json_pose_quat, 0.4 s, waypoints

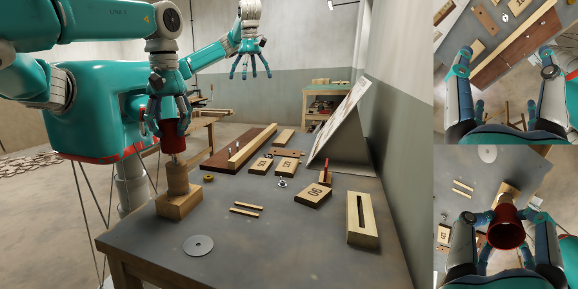R 363 -216 199, -1 1 -100, -93 38 1, 49, tips 0 -31 123, 32 0 123, 0 31 123, -31 0 123. L 420 241 291, -1 1 -100, 0 -100 -1, 126, tips 0 73 123, 73 0 123, 0 -73 123, -73 0 123. Base. Camera 660 -649 319, -38 87 -30, 92 38 -5
{"right": {"position": [0.363, -0.216, 0.199], "rotation": [0.001, 0.559, -0.829, -0.005], "gripper": 0.049, "thumb": [0.000, -0.031, 0.123], "index": [0.032, 0.000, 0.123], "middle": [0.000, 0.031, 0.123], "ring": [-0.031, 0.000, 0.123]}, "left": {"position": [0.420, 0.241, 0.291], "rotation": [0.004, -1.000, 0.001, 0.004], "gripper": 0.126, "thumb": [0.000, 0.073, 0.123], "index": [0.073, 0.000, 0.123], "middle": [0.000, -0.073, 0.123], "ring": [-0.073, 0.000, 0.123]}, "base": [0.000, 0.000, 0.000]}

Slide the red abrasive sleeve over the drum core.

{"right": {"position": [0.363, -0.215, 0.152], "rotation": [0.005, 0.559, -0.829, -0.002], "gripper": 0.034, "thumb": [0.000, -0.021, 0.120], "index": [0.017, 0.000, 0.118], "middle": [0.000, 0.015, 0.118], "ring": [-0.016, 0.000, 0.119]}}
